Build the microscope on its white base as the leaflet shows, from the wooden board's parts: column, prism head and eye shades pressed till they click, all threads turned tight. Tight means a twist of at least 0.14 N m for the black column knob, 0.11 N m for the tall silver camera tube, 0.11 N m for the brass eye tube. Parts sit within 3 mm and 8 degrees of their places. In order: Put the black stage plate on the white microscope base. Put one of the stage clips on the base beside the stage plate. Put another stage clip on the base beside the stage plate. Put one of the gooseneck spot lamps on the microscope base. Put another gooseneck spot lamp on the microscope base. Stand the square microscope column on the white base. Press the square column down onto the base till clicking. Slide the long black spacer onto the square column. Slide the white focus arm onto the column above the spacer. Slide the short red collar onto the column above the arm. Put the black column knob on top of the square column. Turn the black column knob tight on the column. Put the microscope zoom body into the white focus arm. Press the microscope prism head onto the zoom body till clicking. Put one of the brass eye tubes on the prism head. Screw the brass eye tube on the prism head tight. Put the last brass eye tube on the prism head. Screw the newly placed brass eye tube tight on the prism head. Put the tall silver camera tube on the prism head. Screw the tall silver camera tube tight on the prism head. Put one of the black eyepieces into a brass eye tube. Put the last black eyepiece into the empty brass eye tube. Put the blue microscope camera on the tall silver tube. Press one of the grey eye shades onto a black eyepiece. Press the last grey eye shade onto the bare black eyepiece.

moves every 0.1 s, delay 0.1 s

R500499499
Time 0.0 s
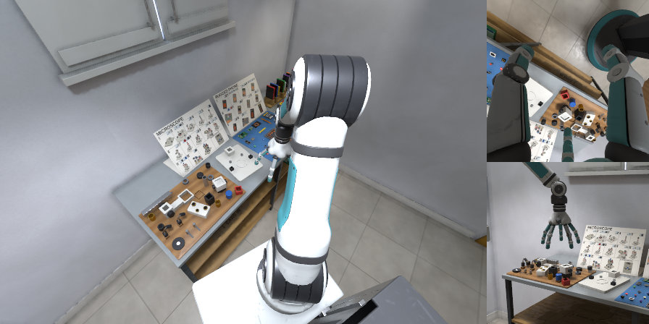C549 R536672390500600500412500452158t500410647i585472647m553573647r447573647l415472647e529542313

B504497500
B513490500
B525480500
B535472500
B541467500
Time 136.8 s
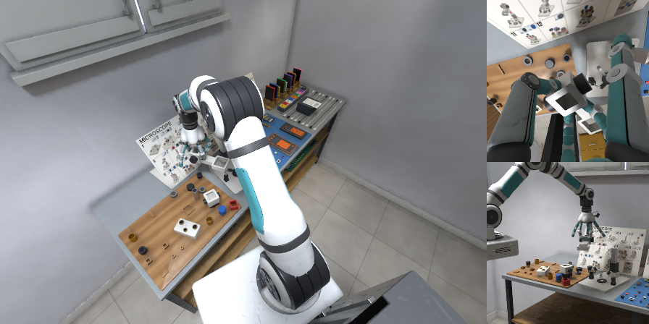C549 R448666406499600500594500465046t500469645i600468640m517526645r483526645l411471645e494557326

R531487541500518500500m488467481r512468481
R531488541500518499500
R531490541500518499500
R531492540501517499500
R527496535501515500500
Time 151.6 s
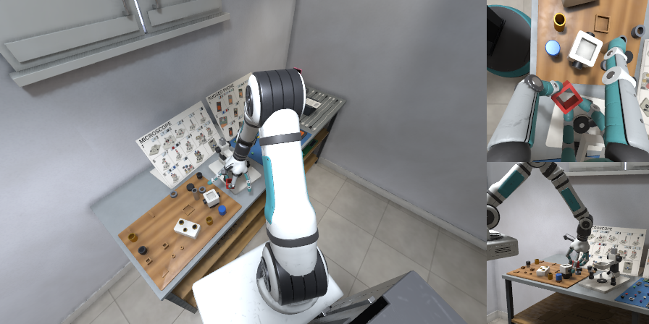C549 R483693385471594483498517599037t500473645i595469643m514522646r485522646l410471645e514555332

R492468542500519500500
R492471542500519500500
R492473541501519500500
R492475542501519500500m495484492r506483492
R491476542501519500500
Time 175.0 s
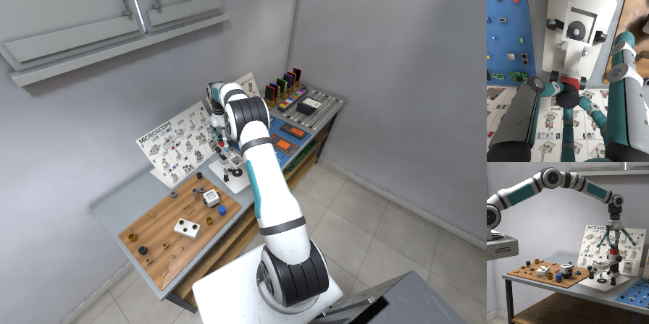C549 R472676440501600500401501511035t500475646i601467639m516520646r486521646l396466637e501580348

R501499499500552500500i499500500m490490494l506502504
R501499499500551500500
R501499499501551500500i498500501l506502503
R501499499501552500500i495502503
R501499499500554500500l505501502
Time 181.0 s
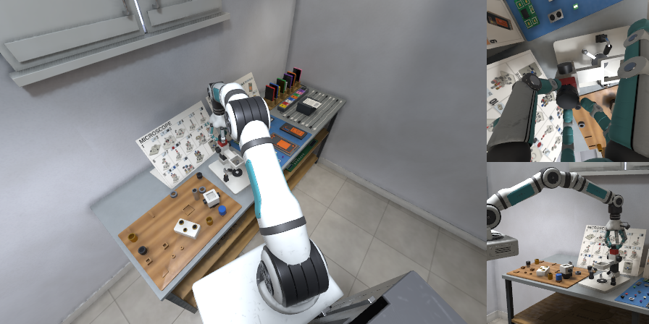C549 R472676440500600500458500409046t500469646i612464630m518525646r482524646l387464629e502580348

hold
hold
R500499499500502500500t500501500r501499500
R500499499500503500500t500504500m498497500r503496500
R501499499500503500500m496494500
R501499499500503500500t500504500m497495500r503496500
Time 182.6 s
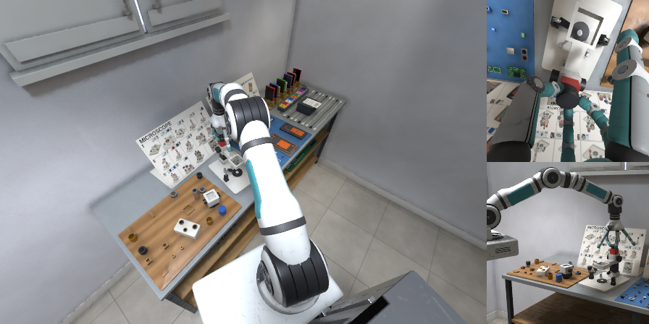C549 R472676440500600500400500502034t500475645i603467638m515520646r486521646l397466637e502580348

R502498500500552500500i494502504
R502498500500552500500i494502504m490491494
R502498500500552500500
R502499500500551500500
R502499500500551499500
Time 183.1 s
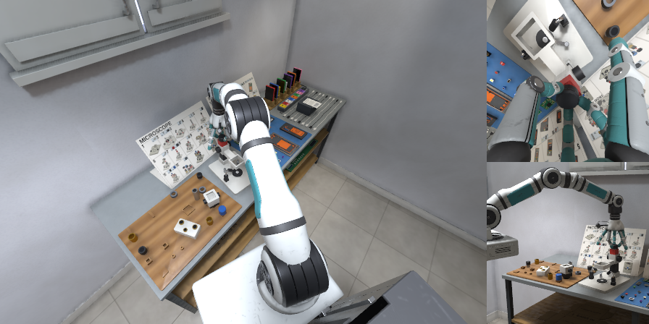C549 R472676440500600500445500583034t500475646i595469643m515520646r486521646l400468640e502580348

R502498500500552499500
R502498499501552500500
R502499499501552500500
R502499499500552500500
R502498499500552500500
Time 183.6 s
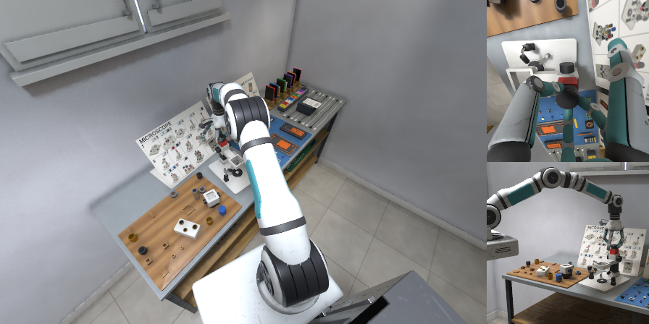C549 R472676440500600500537500593034t500475646i594469643m515519646r485521646l400468640e501579348

R502498499500552500500
R502499499500552500500
R502499499500552500500
R502498499500552500500m489492494
R502499499500552500500
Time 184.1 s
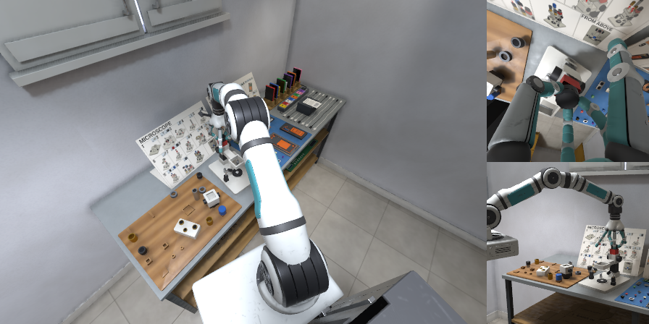C549 R472676440500600500597500523034t500475646i594469643m515519646r485521646l400468640e501580348

R502499499500552500500
R501498498500552500500
R501499498500552500500
R501499499500550500500
R501498499500534500500
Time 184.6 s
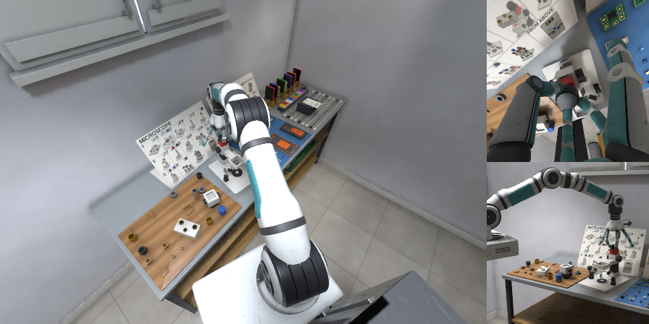C549 R472676440500600499574500433034t500475646i594469643m514520646r485520646l400468640e502580348

R501498499500514500500
Rt500512494m492492495r508490494
Rt500509496m494495497r506492496
hold
Rr507492496
Rt500506498m496497498r504495498
R500499499500499500500t500501500m499499500r501499500
R500499499500497500500t500499500m501500500r500500499
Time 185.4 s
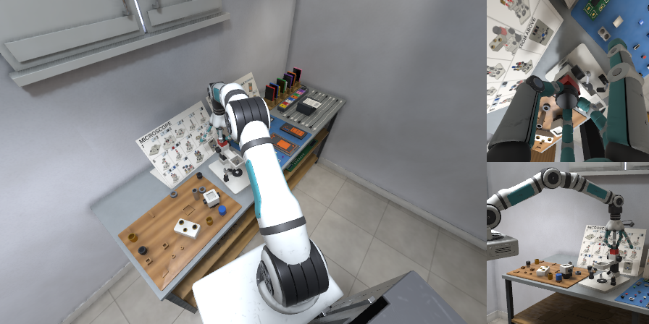C549 R472676440500600499558499419035t500474646i594469643m514520646r484521647l400468640e502580348

R501499499500497500500r500500499
R501499499500496500500t500499499m500501499r500501499
R501499499500493500500m500501500r500501500
R500499499500487500500t500498500m502502500r499502500
R501499499500478500500t500498500
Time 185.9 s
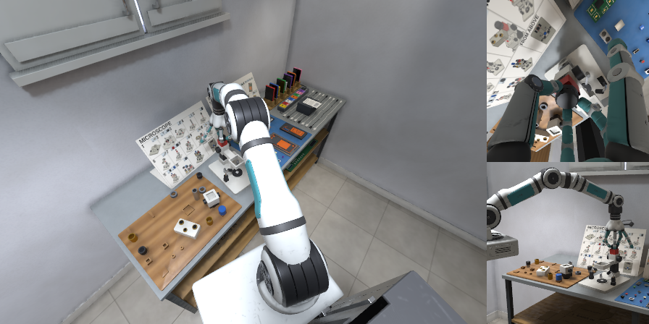C549 R472676440500600499565499424039t500472646i594469643m515522646r483522646l400468640e501580348

R501499499500467501500m501501500
R501499499500457501500i507498496m501502500r499501500l495498496
R501499499500451500500i511497493m501502500r500501500l493498495
R501499499500449500500t500499500i513496490m502501500r500501500l490497492
R501499499500449501500t500499501m501501500r500501500
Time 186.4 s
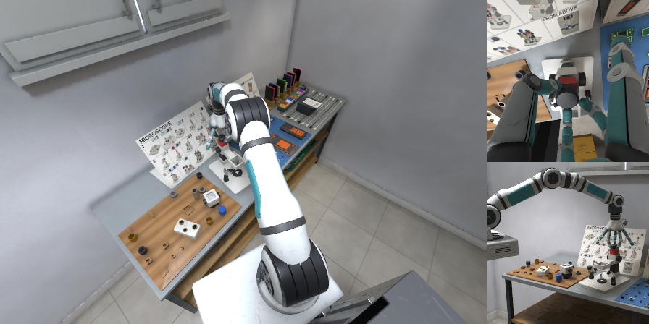C549 R472676440500600499598500479044t500470646i600468640m517524646r482524646l397466638e501580348

R501499499500449501500i505498496l494498495
R501499499500448500500l496499496
R500499499500448500500i505498496
R500499499500448500500l497499497
R501499499500448501500i504499496
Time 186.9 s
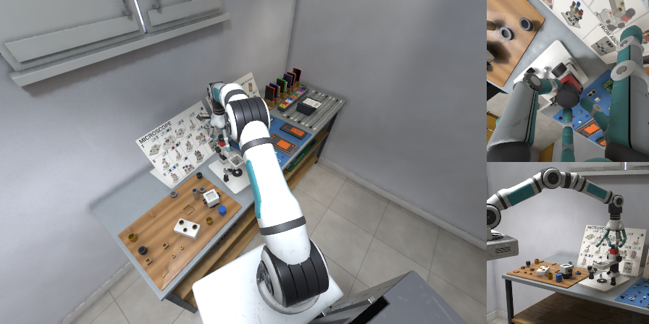C549 R472676440500600499567500575046t500469647i608465634m518525646r482525647l390465632e501580348

R501499499500449501500
R501499499500449500500i504499496
R501499499500448500500i502499498
R501499499500448500500
R501499500500448500500
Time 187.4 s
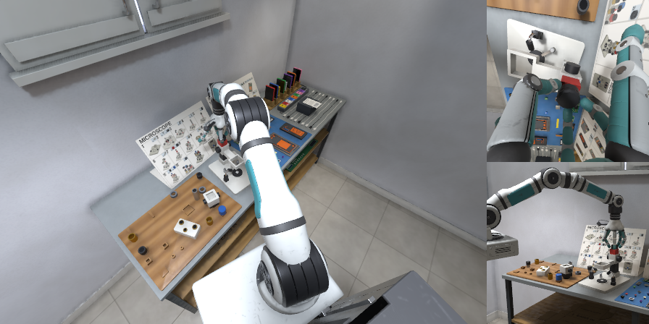C549 R472676440500600499486501599046t500469647i608465633m518525646r482525647l389464631e501580348

R500499499500448500500i504499496
R501499499500449501500
R501499499500449501500i503499498
R501499499500448500500i505498496
R500499499500448500500i504499496
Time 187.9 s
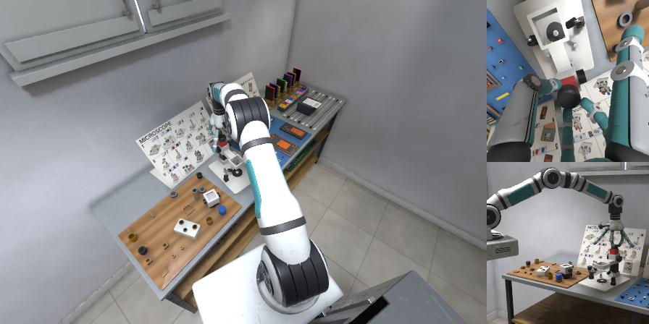C549 R472676440500600499407500536046t500469647i609465633m518525646r482525647l389464631e501580348

R500499499500449500500i503499497
R501499499500449500500
R501499499500448500500i504499496
R501499499500448501500i503499497
R501499499500448501500
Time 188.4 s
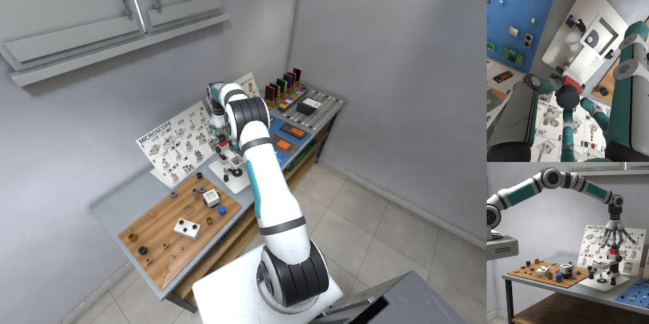C549 R472676440501600499412500453046t500469647i611464631m518525646r482525647l388464630e501580348

R501499499500453500500
R501499499500472500500
hold
hold
Rt500501500i502499498m501500500l499499499
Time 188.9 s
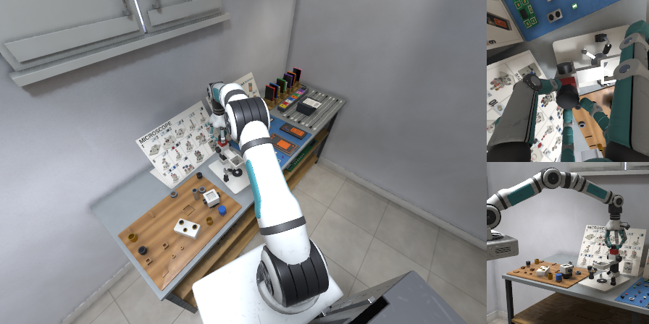C549 R472676440500600499458499409046t500469647i611464631m518525646r482525647l388464630e501580348

R501499500500501500500t500504500m499497500r502497500
R501499500500502500500t500505500m498497500r503496500
R501499499500503500500t500505500i501500499m497497500l499500499
R500499499500504500500t500505500m497497500r501498500
R500499499501506500500t500501500m497497501r500500499
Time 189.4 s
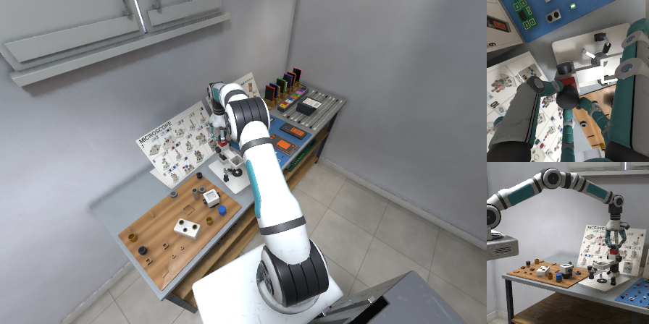C549 R472676440500600499454499411038t500474647i612463630m516522646r483522647l388463630e501580348

R501499499501510500500t500503498m499499499r502497498
R501499499500519500500t500509496i499500501m496495497r505493497l501500501
R501499499500529500500t500513494i496501504m494492495r507490496l504501504
R501499499500540500500i493502506l507502506
R501498499500548500500t500513493i493502506m492491494r507489494l507503506
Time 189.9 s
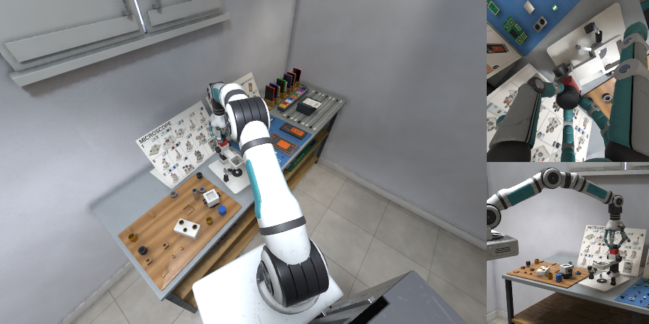C549 R472676440500600499426500433036t500476646i609464633m516521646r485522646l391464633e501580348

R500498499500551500500t500515493i493502505m491490494r508487494l506502505
R500498500500552499500t500515492i495502504r508487493l505502504
R501498500500552499500
R501498500501552500500i496501503m490490494
R501498500501552500500i498501501r507487494
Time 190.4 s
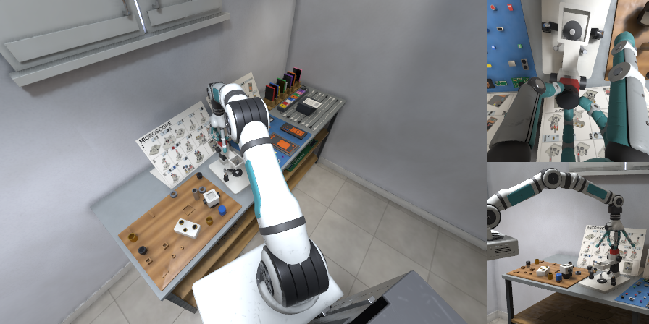C549 R472676440501600499402501521035t500476646i601467639m516520646r486522646l399467639e501580348

R501498500500552499500
R501498500500552499500
R501498500501552500500
R502498500501551500500
R502498500500551500500
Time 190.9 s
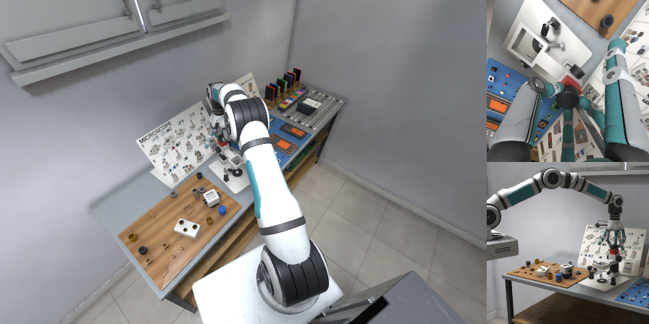C549 R472676440501600499462501592035t500476646i595469643m516520646r485521646l400468640e501580348

R502499500500552500500m489491494r507487494l501500500
R502498500500552499500
R502498500500552499500
R503499500500552500500l504501502
R503498499501552500500r507487493l506502503
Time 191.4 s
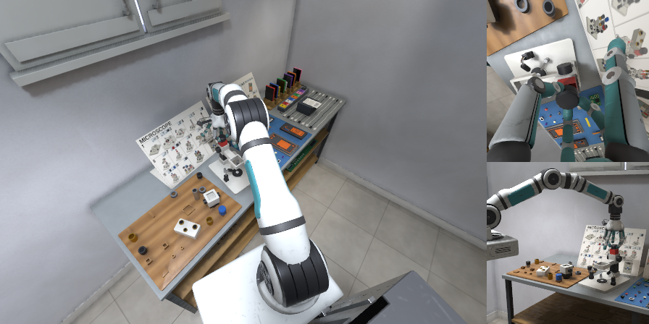C549 R472676440501600499554501584035t500476646i595470643m515520646r485521647l401468640e501581348

R503498499500552499500
R502499499500552499500t500516492m490491494l505502503
R502499499500552500500l505502503
R502498498500552500500
R502498498500552500500
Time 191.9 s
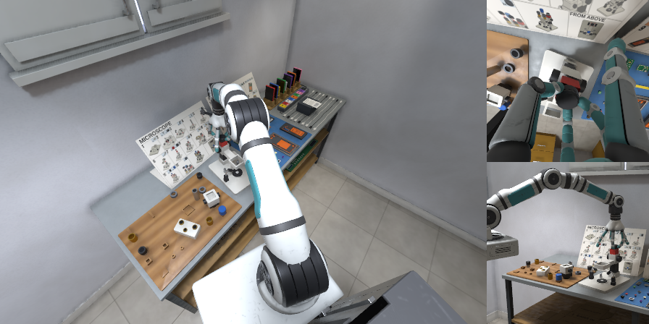C549 R472676440500600499600500503035t500476646i595470643m515520646r484521646l409471645e501581348

R502498499500552499500
R502498498500552499500
R502499498500550499500
R501498498500534500500
R501498498500514500500
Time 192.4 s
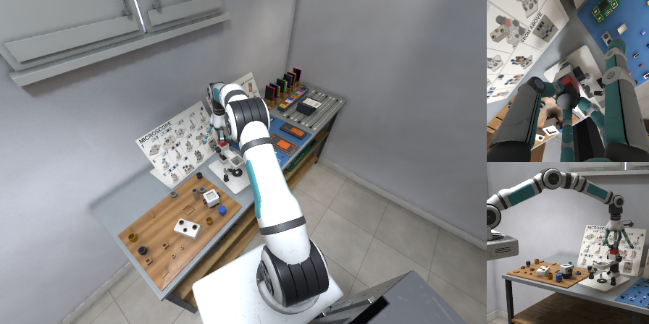C549 R472677440500600499563499422034t500476646i595470643m514520646r484521646l411471645e502581348

hold
hold
R501498498500498500500t500514493i504498497m492492495r507490494
R501498498500497500500t500506498i502499499m497497498r503496498
R501498498500496500500t500499500i501500500m501500500r500500501
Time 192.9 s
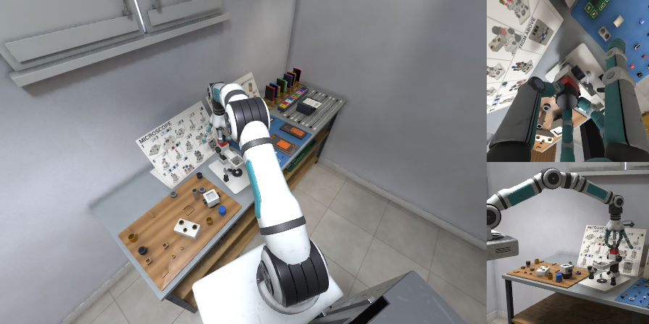C549 R472676440500600499559499419035t500476646i594469643m514520646r484521646l411471645e502580348

R501498498500496500500r500501500
R501499498500494500500m500501500
R500499499500489500500t500500499m500501500r500501499
R500499499500480500500t500498499i504498497m501503500r499502500l496499498
R501499499500471500500t500496499m502503500r498503500
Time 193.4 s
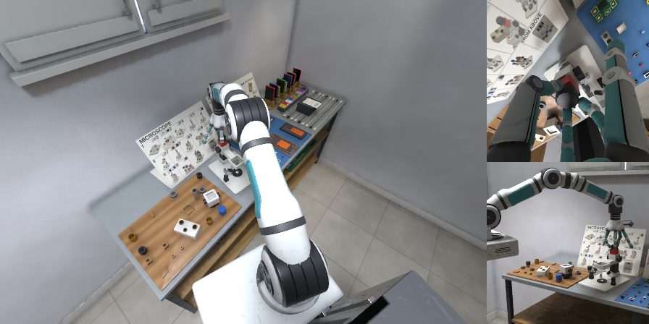C549 R472676440500600499570499428039t500473647i594470644m515522646r483522646l411471645e501580348

R501499499500460501500
R501499499500452501500t500498500i506498496l491497495
R501499499500449501500i511497493m501501500r500501500l487496492
R501499499500448501500i516495488l485495489
R501499499500448501500i512496491l489496491
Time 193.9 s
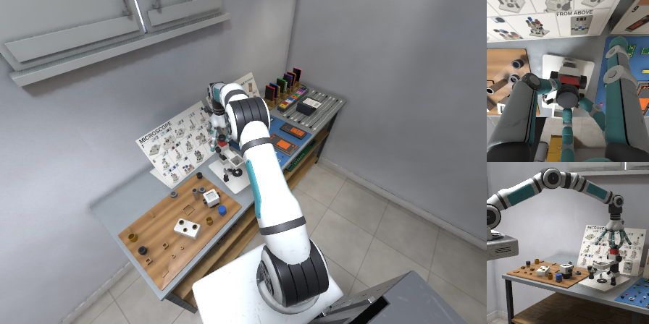C549 R472676440500600499600500501046t500469646i599468641m517525646r481525647l398467638e502580348

R501499499500448500500l493497494
R501499500500448500500i504499497
R500499500500448501500i504499496
R501499499500448501500i504499496l497499497
R501498499500448501500
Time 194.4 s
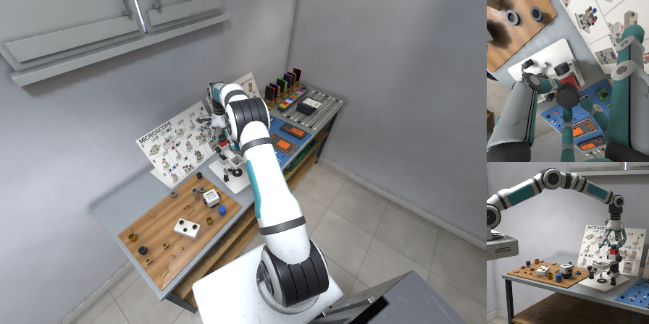C549 R472676440500600499555501583046t500469646i608465634m518525646r482525647l389464631e502581348

R501498499500448501500i505498495
R501499499500448501500
R501499499500448501500
R501499499500448500500i502499498
R500499499500448500500i502499498
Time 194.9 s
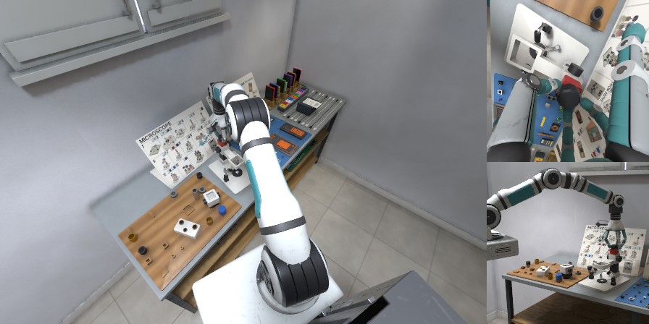C549 R472676440500600498463502593046t500469646i609464633m518525646r482525647l387463629e502581348

R500499499500448501500
R501499500500449501500i504499496
R501499500501449501500
R500499499500448501500
R500499499500448501500i502499498
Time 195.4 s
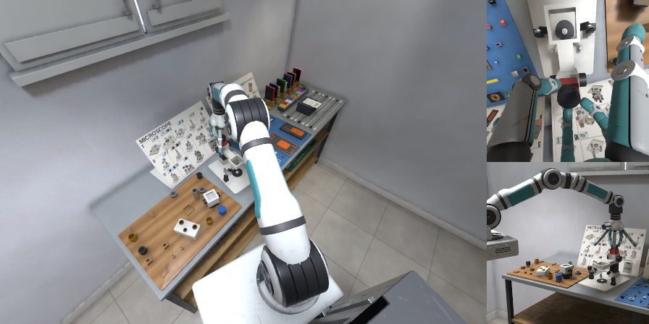C549 R472676440500600499403500522046t500469646i609465633m518525646r482525647l387463629e501581348

R501499499500448501500
R501499499501448500500
R501499499501448500500i504499496
R501499499500448501500
R501499499500448501500
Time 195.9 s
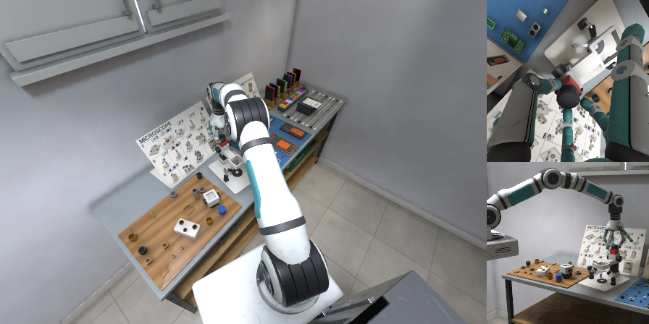C549 R472676440500600499427500432046t500469646i608464633m518525646r482525647l387463629e501580348

R501499499500448501500i502499498
R501499499500449500500
R501499499500464500500
R500499499500484500500i504499496
hold
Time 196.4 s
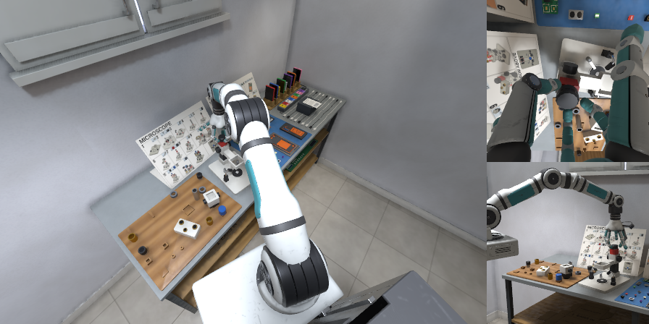C549 R472676440500600499498499400046t500469646i608464633m518525646r482525647l387463629e501581348

R501499499
Ri505499496r501500500
R501499499500501501500t500503500m498497500r503497500
R501499499500502501500t500507500r503496500
R501499499500503500500t500504500m498496500r503496500
R501499499500504500500t500504500m498496500r503496500
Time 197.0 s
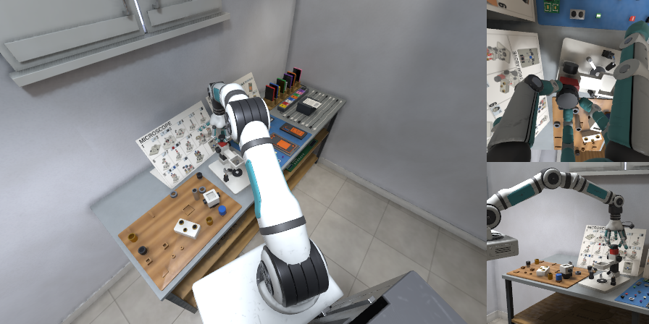C549 R472676440500600499497499400039t500473646i611464631m516523646r484523647l387463629e502580348

R501499499500506500500t500499500m498496500r500500499
R501499499500508500500t500501500m499500500r501498499
R501499499500516499500t500508496i499500500m496496497r504493496l503501503
R500499499501526499500t500513494i496501503m494493495r507489495l506502505
R500499500501537500500i494502505l506502505
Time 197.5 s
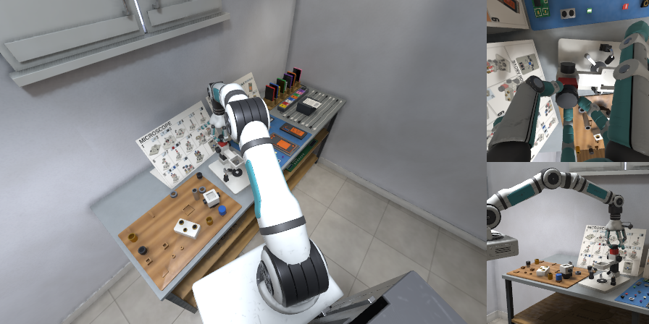C549 R472676440501600499477499403036t500474646i610464632m515520646r485522646l388463630e501580348

R501498500500547500500t500512495i494502504m494492496r506489495l506502505
R501499500500552500500t500514493i496501503m492491495r506487494l506502505
R501499500501554499500t500514493m492490494r507486493l506502505
R501498499501554499500t500514493l506502504
R501499500500554499500i501500499m491490494r506486493l506502504
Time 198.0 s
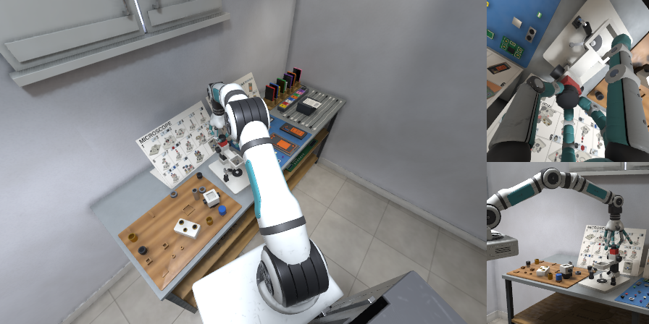C549 R472676440501600499409500458035t500475646i599468641m515520646r486522646l398467638e501580348

R501499500500554500500l505502503
R501498500500553500500l505502503
R502498500500553499500
R502499500500554499500r506486494l504501502
R502499500501554499500m491491494l504501502
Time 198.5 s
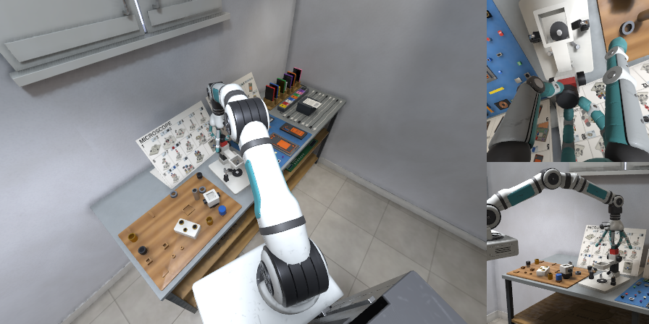C549 R472676440501600498415502553034t500475646i596469643m515520646r486521646l405469643e501581348

R502498500501554499500
R502499500500553499500r505486494l503501501
R502499500500553500500
R503499500500542500500l502501501
R503499499500526500500
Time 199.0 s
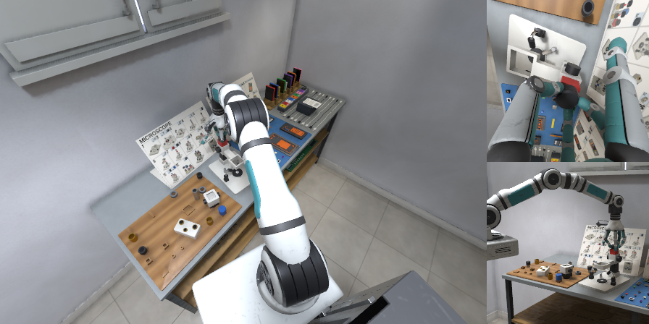C549 R472676440501600499496501600034t500475646i596469643m514520645r485521646l410471645e501581348

R503499499500517500500
R503498499500514500500
R503498499500514500500
R503499499500514499500
R502499499500514499500
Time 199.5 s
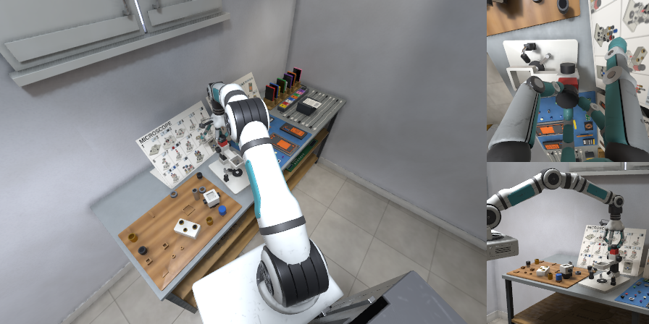C549 R472676440501600499530501595034t500475646i596469643m515519645r486521646l411471645e501581348

R502499499500514500500
R502499499500514500500
R502499499500514500500
R502499499500514500500t500515492m490493495r503485494
R502499499500514500500
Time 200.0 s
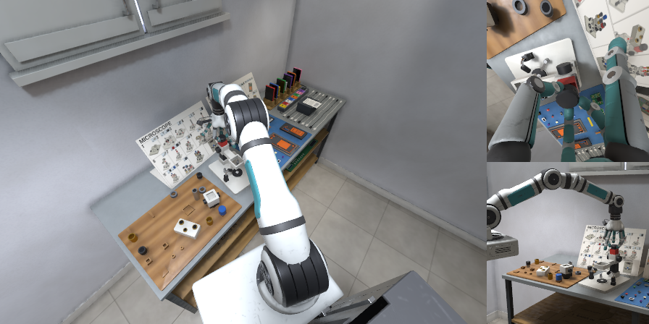C549 R472676440501600498551501586034t500475646i596469643m516519645r487522646l411471645e501581348

R502499499500510500500
R502499499500505500500
hold
Rm489493495r502484494
hold
R502499499500503500500
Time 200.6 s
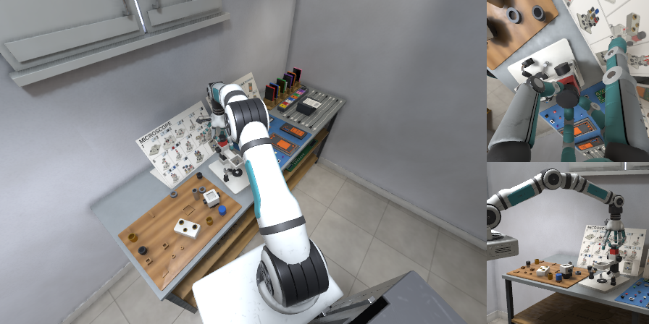C549 R472676440501600498561501579034t500475646i596469643m516519646r487522646l411471645e501581348

R502499499500507500500m488494494r501484493
R502499499500506500500
hold
hold
R502499499500505500500
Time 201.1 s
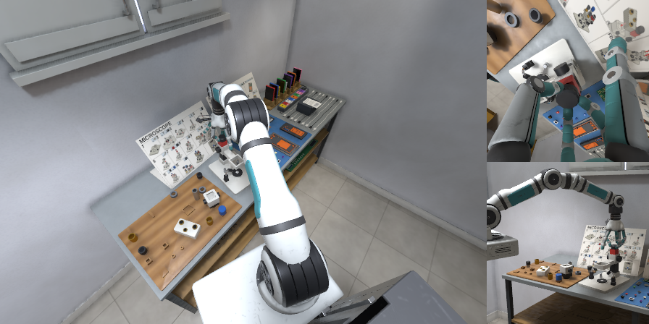C549 R472676440501600498566501575034t500475646i596469643m516519646r486521646l411471645e501581348

R502499499500508500500
R502499499500506500500
Rt501515492m487495495r502485494
hold
hold
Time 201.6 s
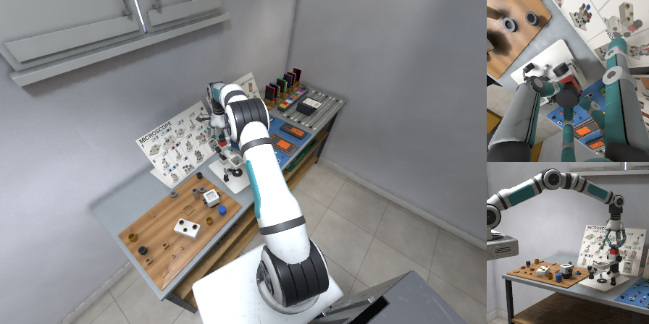C549 R472676440500600498571501570035t500474646i596469643m517519646r486521646l411471645e501581349

Rt500508496i502499499m494497497r501492497
R502500499t500499500i501500500m500499500r501500500
Rm500501500r500501500
Rm500501500r499501500
Rt500500499
Rt500499500i502499499m500502500r498501500l498500499
Rt500495500i505498497m502505500r496504500l494498497
Rt500492500i510496493m503509500r495506500l487496492
Rt500493500i513496490m502507500l487496492
